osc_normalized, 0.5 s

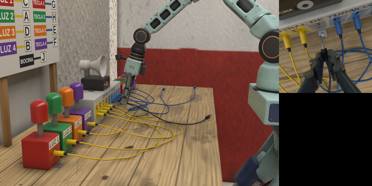R 591 -201 869, 25 0 -97, -5 -100 -2, 12. Base. Camera 348 1149 1205, 13 -97 -22, -99 -14 1

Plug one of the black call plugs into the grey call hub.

[0.074, -0.006, -0.030, 0.000, -0.001, -0.013, 1.00, 0.000, 0.000, 0.000]
